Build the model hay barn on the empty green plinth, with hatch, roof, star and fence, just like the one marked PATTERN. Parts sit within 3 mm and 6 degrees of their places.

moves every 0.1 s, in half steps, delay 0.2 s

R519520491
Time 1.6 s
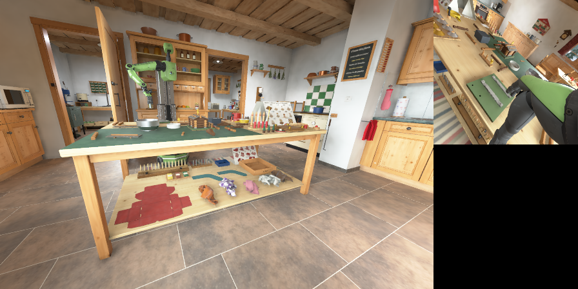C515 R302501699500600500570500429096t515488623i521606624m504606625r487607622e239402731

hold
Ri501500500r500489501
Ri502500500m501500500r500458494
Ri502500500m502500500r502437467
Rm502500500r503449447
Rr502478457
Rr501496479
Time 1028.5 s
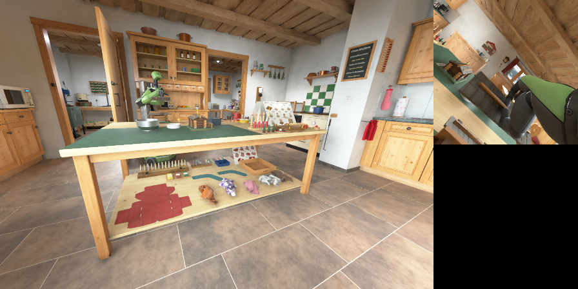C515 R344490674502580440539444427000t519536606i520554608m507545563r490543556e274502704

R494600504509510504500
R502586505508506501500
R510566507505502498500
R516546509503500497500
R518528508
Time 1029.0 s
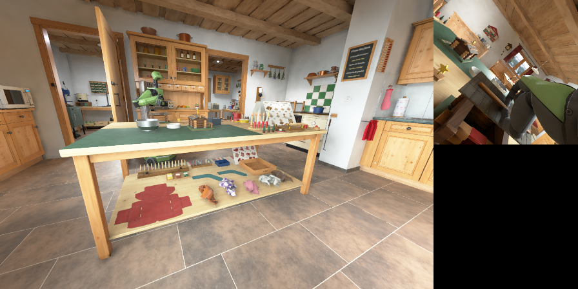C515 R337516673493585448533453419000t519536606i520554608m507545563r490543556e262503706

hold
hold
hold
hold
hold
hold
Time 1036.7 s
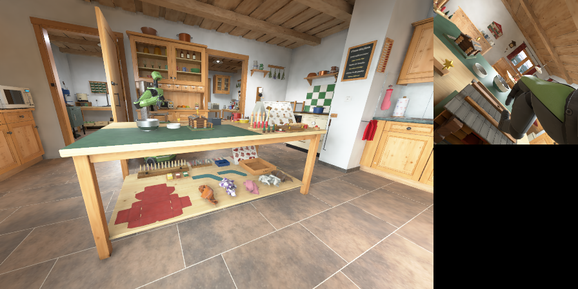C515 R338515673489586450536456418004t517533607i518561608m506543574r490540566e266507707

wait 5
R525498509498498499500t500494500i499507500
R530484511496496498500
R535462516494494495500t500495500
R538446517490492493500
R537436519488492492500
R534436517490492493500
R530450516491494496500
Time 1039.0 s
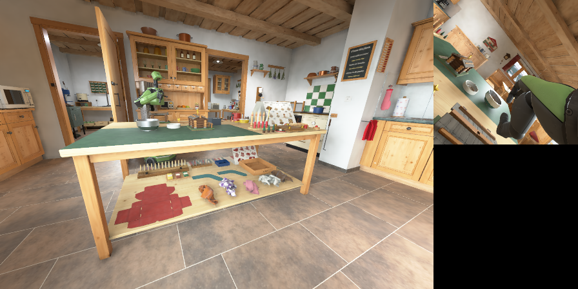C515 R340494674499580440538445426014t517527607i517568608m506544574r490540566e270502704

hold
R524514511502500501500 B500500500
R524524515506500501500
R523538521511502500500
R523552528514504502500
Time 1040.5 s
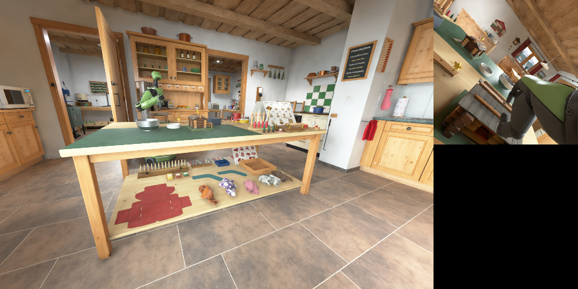C515 R339517677493590457536462415014t517527607i517568608m506544574r490540566e269514711

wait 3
R515518500t500502499i500498499
R511532494499502502500t500504498i500496498m500500499r500500499
R510544487t500501499i500499499m501500500r500500501
R511548485t500503499i500497499m500500499r500500499
R514544489t501505499i501495499m500500497r500500497
R515536496t501507498i501494498r500500497
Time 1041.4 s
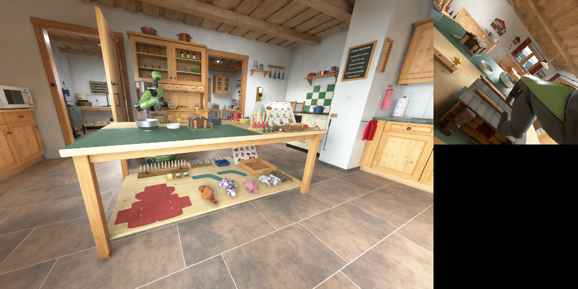C515 R337523674492590457536463414010t517529605i518565607m507543574r490540566e265514711

R517524501t500499501i500500501m500500502r500500501
Ri499503502m500500502r500500503
Rm500500502
Rt500502501i500497501m500500501
R517510506t500504500i501495500
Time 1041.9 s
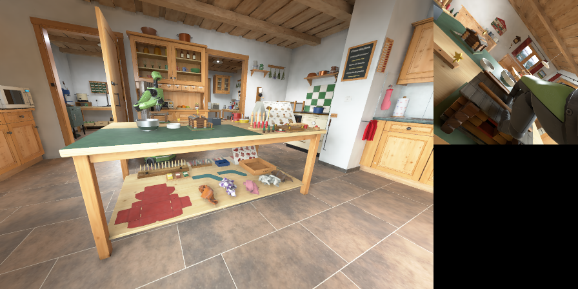C515 R337527672492590457536463414007t518531606i518563607m506543573r490540565e263514711

Rt500504500
Rt500503500i501495500
Rt500497500i500495500
Rt500497500i500495500
Ri500495500
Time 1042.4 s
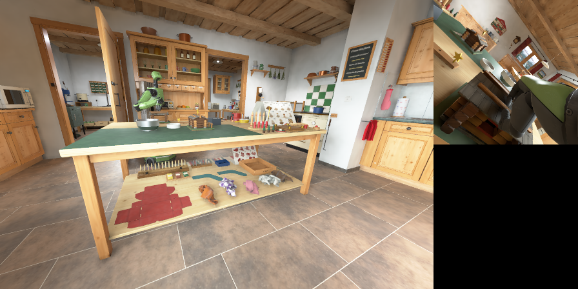C515 R337527672492590457536463414001t518535606i519557608m506543574r490540566e263514711

Rt500501500i500499500
Rt500505498i500497498m500500498r500500498
Rm500500497r500500497
Ri501497498m500500497
Rt500504499i501495498m500500497r500500497
Rm500500497r500500497
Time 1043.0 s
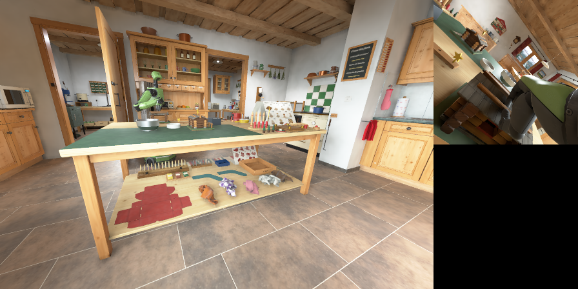C515 R337527672492590457536463414000t518534606i519554608m506543572r490540564e263514711

Rm500500497
Ri501495497m500500497r500500497
Rm500500497
Rt501505498m500500497r500501497
Rm500500497
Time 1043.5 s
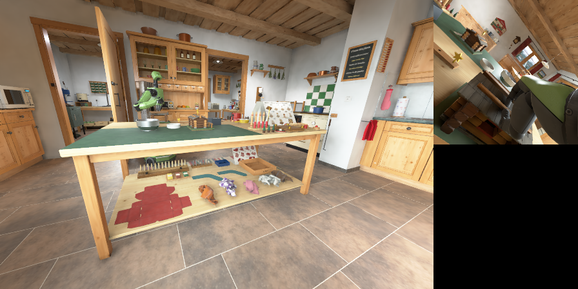C515 R337527672492590457536462414000t518534606i519554608m507543568r490540560e263514711

Ri501494497m500501498r500501498
Rm500501498r500501499
Rt500505497m500501499
Rm500501499r500501499
Rt500506497i501494496
R516512507
R516512509
hold
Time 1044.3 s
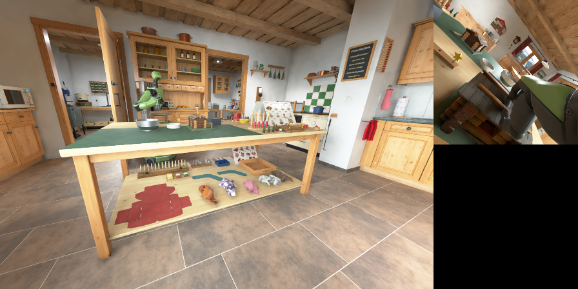C515 R337527672492590457536462414000t518535606i520553608m507545563r490543556e263514711

R517510510i501493496
R517510510
hold
R516512507t500506497
Rt501507497
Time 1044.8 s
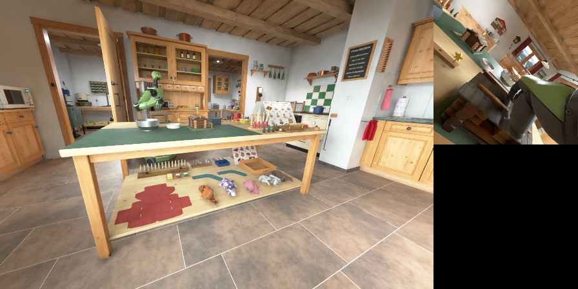C515 R337527673492590457536463414000t518535606i520553608m507545563r490543556e263514711

hold
hold
hold
hold
hold
hold
hold
R516512509
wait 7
Rt500503499i500496498
Rt500501500i500499500
Rt500498500i500501500
Rt500497500i500503500
Rt500496501i500504500
Rt500497500
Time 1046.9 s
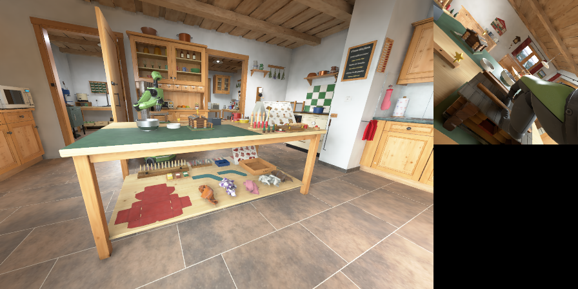C515 R336527674492590457536463414001t518534606i520555608m507545563r490543556e262514711

Rt500501499
Rt500502499i500502500
R519508506
R518504508
R519500511i500503500m500499502r500499502
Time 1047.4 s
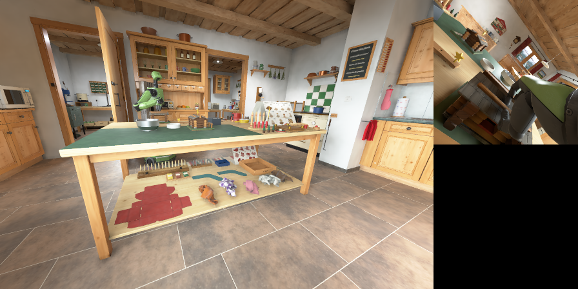C515 R336527674492590457536463414004t518533606i520559608m507545563r490543556e262514711

R520492513i499502500m500499506r500499505
R520482513499502502500i498501500r500498507
R518470513497502503500t499500500m500500506r500498506
R519466511497502503500m500500506r500499505
R518468508497502503500
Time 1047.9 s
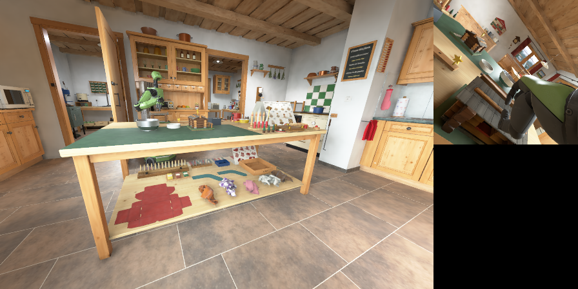C515 R337521675491590457535462414004t518533606i519561608m507544569r490540563e265513711

R518480508r500500502
Rm500500501
R517506506499500502500
R517508506
R519508506
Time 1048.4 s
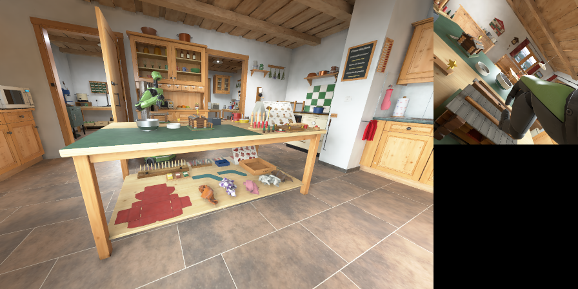C515 R337515675489589455535461415004t517533606i518561608m507544574r490540566e268512710

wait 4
Rt500499502i499502502m500500501
Rt501492510i499510511m499501512
Rt500477517i500526517m498514535
Rt500463516i504537514m497541547
Rt499468508i504530505m501559536
Rt498479500i505515500m502543516
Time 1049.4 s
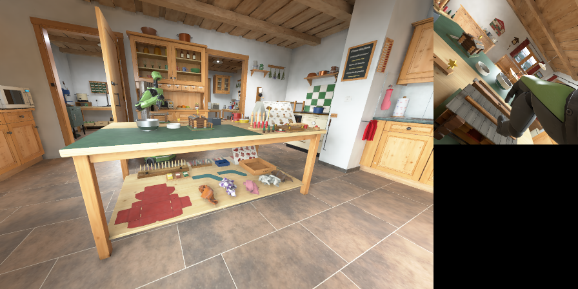C515 R337515675489589455536462415047t518511624i518588626m504557610r490540566e268512710

Rt498490498i503507499m502525502
Rm501509499
Rt499497499
Rm500502500
R519502506
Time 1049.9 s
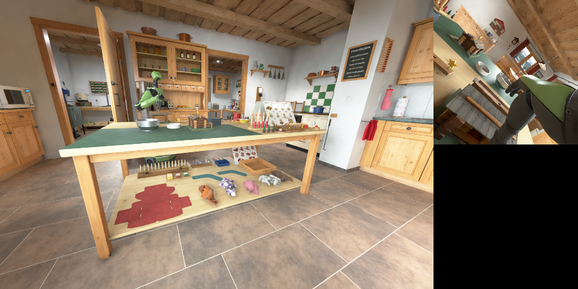C515 R337515675489589455536462415096t515489623i523605624m506606625r490540566e268512710

R519488506e496478498
R518472508e495460498
R518464508e492450499
R518472508e494458499
R519488506e495474498
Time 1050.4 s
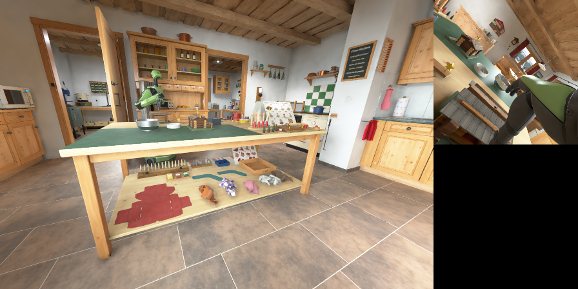C515 R337510676489589455536462415096t515488623i523606624m506606625r490540566e268509710

hold
hold
R519506506
hold
hold
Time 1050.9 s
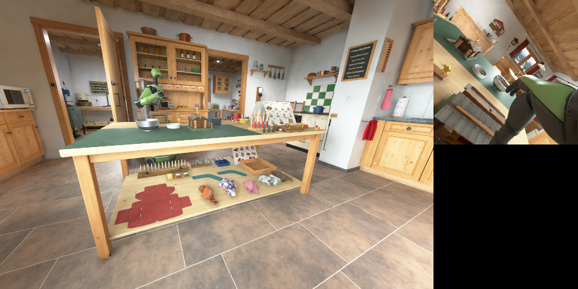C515 R337506675489589455536462415096t515488623i523606624m506606625r490540566e268504710

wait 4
B500500501
B500500502
hold
B507500499
B522500496
B537500492
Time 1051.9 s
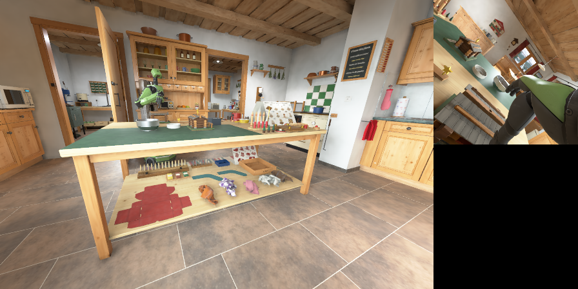C515 R337506676490589455536462415096t515488623i523606624m506606625r490540566e269503710

B544500490
B540500490
B528500493
hold
hold
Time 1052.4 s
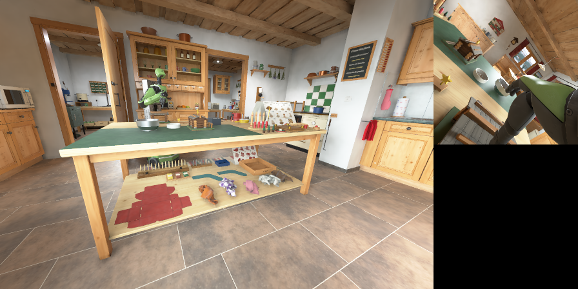C515 R352507668488589456534462414096t515488623i523606624m506606625r490540566e284503704

hold
hold
hold
hold
hold
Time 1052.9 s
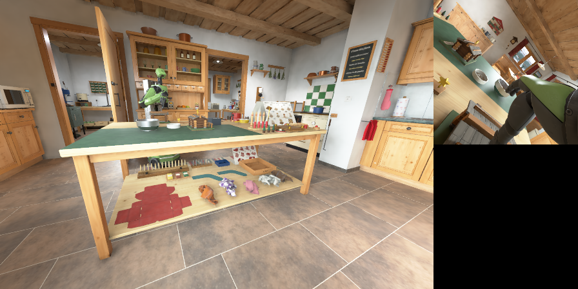C515 R351506667488589456533462414096t515488623i523606624m506606625r490540566e284503704

hold
hold
hold
hold
hold
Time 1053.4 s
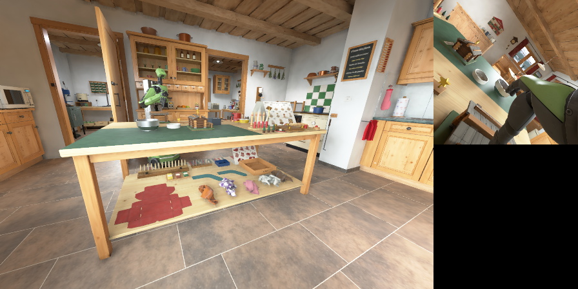C515 R351506668488589456533462414096t515488623i523606624m506606625r490540566e284503704

hold
hold
hold
hold
hold
R520508505t500502501i500499501m500499500
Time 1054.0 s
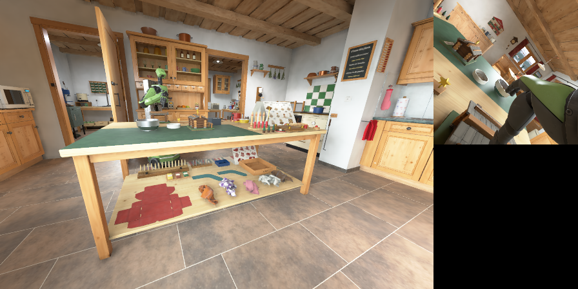C515 R352506668488589456533462414096t515488623i523606624m506606625r490540566e284503704

R527508499503502499500t500514502i500486502m500491500
R538506489504504495500t500516501i500484501m500488500
R553502475510508493500t500512501m500488500
R564500465515510491500t500506500i500491500m500488500
R577504460519508491500i500489500m500488500
R588512461521506492500t500501498i500495500m500488500
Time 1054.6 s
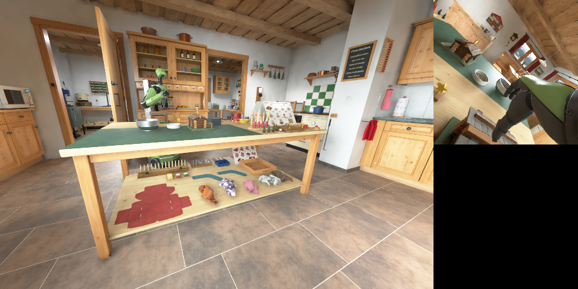C515 R356506664490592461529465411073t515504627i523590625m506593625r490540566e289505705

R598522467523500493500t500507499i500496500m500495500
R605528477522496495500t500510500i500498500m500496500
R609534487521492496500t500503500i500496500
R614538496521488496500t500501500i500498500
R617538509521484498500t500502500m500498500
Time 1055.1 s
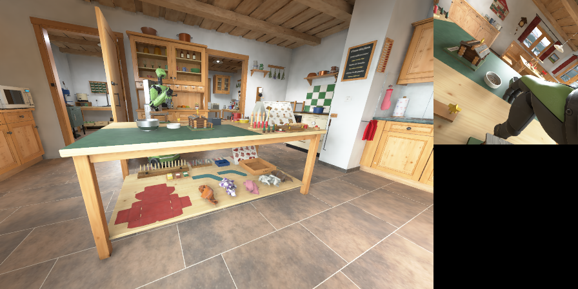C515 R377511655496599484527486405053t515512625i523580625m506580626r490540566e317505710

R615538517518484499500t500508499i500497499m500496499r500500499
R592548519512488499500t500501500i500499500m500499500r500500501
R566556514507492499500t500501500i500501500m500501500
R541552507r500500501
R527538503
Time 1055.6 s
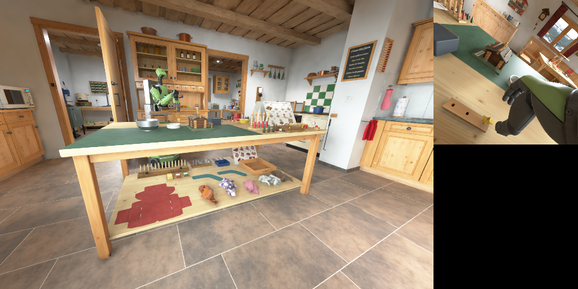C515 R397522658498600499538499407049t515514624i523578625m506578625r490540566e333502717

R521522503
hold
hold
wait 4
R520514500
R517526501t500505500i500496500m500496500
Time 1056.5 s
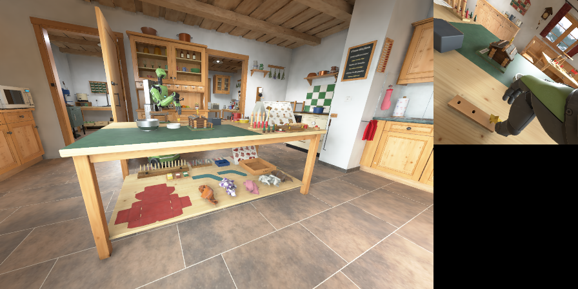C515 R398526659499600499538499408050t515514624i523579625m506579625r490540566e332503718

R513542499499500502500t500512500i500488500m500488500
R514552498t500512500m500488500
R516552498t500501500i500499500m500499500
R520544500t500506499i500498500m500498499r500500498
R519534502t500501500m500499500r500500499
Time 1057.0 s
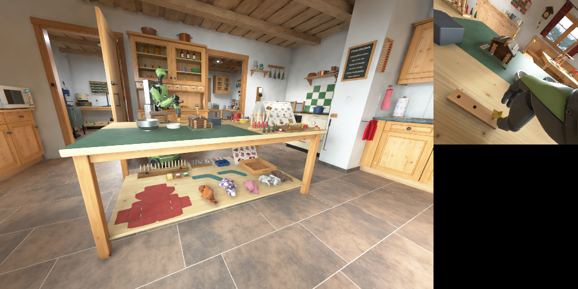C515 R397534658498600498538499408028t515525625i523569625m506568625r490540566e330506719

R519528502t500506499i500496499m500495499
Rt501509498i500494499m500494499r500501498
R522510501t500501500i500499500m500499500r500500501
Rt500504499i500498500m500499500r500500499
Rt499497501i500501501m500501501r500500502
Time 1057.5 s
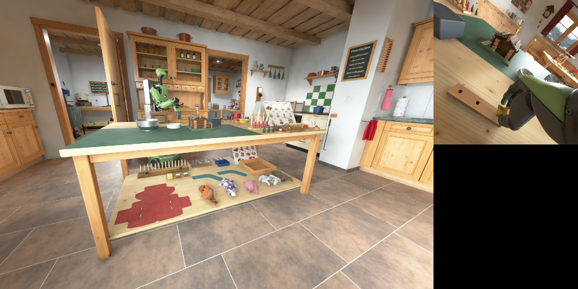C515 R397540658498600498539499408018t516532623i523565625m506564624r490541564e329508719

Rt500500501i500498501m500498501
Rt500501501i500496500m500496500
Rt500503501i500494500m500495500
Rt500504500i500494500m500495500
Rt500505500i500495500m500495500
Rt500505500i500494500m500495500
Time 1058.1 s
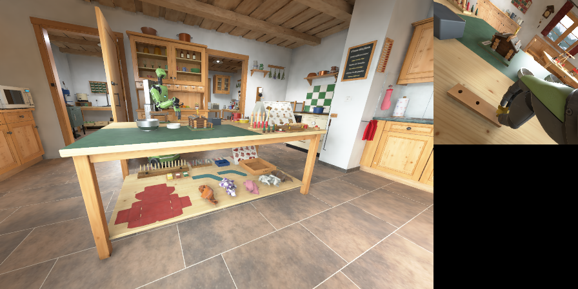C515 R397540658498600498539499408013t515532625i523561626m506561625r490541566e329508720

Rt500505500i500494500m500495500
Rt499500500i500497500m500497500
Rt500506498i499498499m500498499r500500499
Rt501511496i499496498m500497498r500500497
Rt502516494i499495497m500495496
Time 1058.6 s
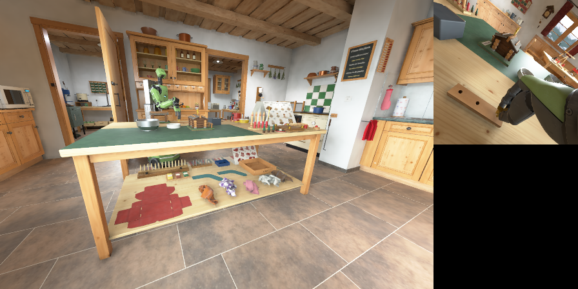C515 R397540658498600498539499408006t515535625i524555626m506556626r490541566e329507720

Rt501514495i499494497r500500497
Ri499492497m499493497r500500497
Rr500500497
Rr500500497
R521506503
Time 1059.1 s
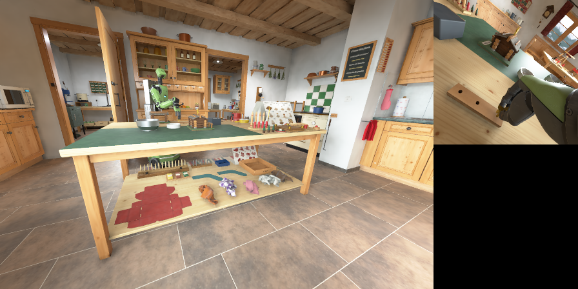C515 R397540658498600498539499408003t515538624i524556625m506556625r490541562e329508720

R525498503t502513496r500501497
R529488504500500500500
R531474503
R532462506500500500500r500501498
R537448521498496499500
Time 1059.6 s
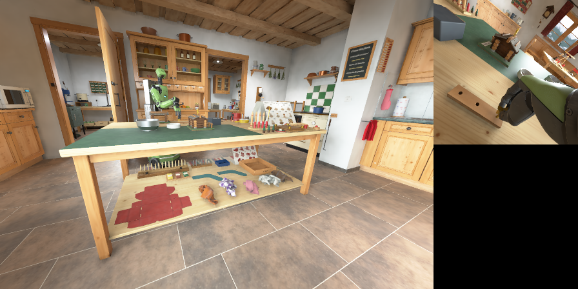C515 R397538658498600499539499408004t515537624i524555625m506556625r490541558e330507719

R542438539498490499500
R548440563496484498500
R554448581496478498500
R549454590496476498500
R545454595496474498500
